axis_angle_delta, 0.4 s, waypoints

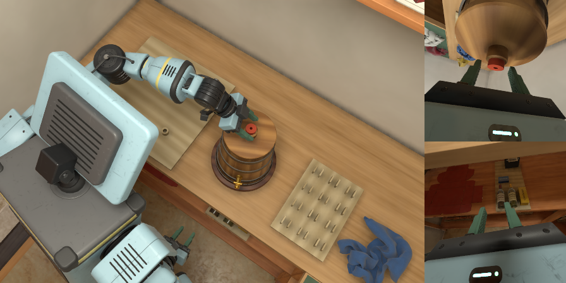R 196 -214 802, 82 20 -53, 28 -96 8, 40. L 541 -178 1180, 33 -56 -76, 86 51 0, 60. Base. Camera 108 -437 2292, 26 26 -93, 71 -70 0

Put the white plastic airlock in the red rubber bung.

right position: 0.0 0.0 0.0
left position: -1.0 2.8 2.6; rotation: 0.88 0.42 -0.24 0.8
base: 0.0 0.0 0.0
